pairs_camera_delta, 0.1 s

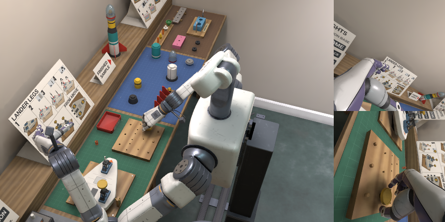R -93 80 1993, -32 37 87, -74 48 -47, 32, tips 15 14 124, 15 79 126, 7 44 74, -10 40 66, -22 39 60. L -383 55 1333, 13 -51 85, 97 -12 -22, 96, tips 15 12 123, 21 -106 124, 4 -106 125, -13 -107 122, -28 -104 102. Camera 2364, 1 -69 -72

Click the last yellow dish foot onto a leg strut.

R: position x=+0 y=+0 z=+0 grip=-5 thumb thumb_x=+0 thumb_y=+4 thumb_z=+0 index index_x=+0 index_y=-5 index_z=+0 middle middle_x=-1 middle_y=+0 middle_z=+0 ring ring_x=+0 ring_y=+0 ring_z=+0 little little_x=+0 little_y=+0 little_z=+0 | L: position x=+0 y=+0 z=+0
